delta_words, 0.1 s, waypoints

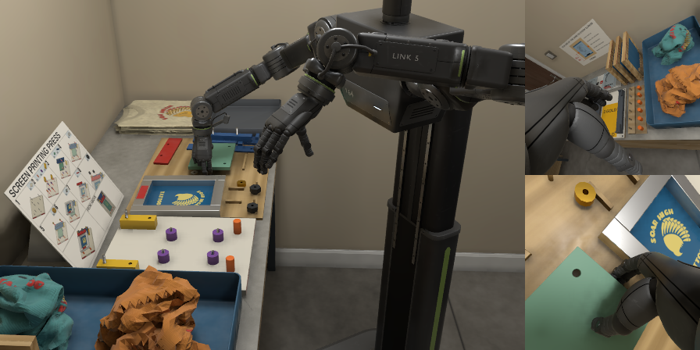R -195 919 1751, 3 86 51, -6 52 -86, 52, tips 12 9 105, 20 74 105, 5 74 105, -8 34 55, -18 33 50. L 29 470 911, 0 100 0, 89 0 45, 81, tips 13 10 103, 18 -89 104, 3 -90 105, -11 -90 102, -24 -88 86. Base. Camera 962, -1 48 88, 100 2 0

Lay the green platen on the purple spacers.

R right 3 up 2 away 4 tipaway 12 tipright 1 close 11t500505500i500494500m500493500r500500500l500500499 L right 0 tipaway 0 B500500500
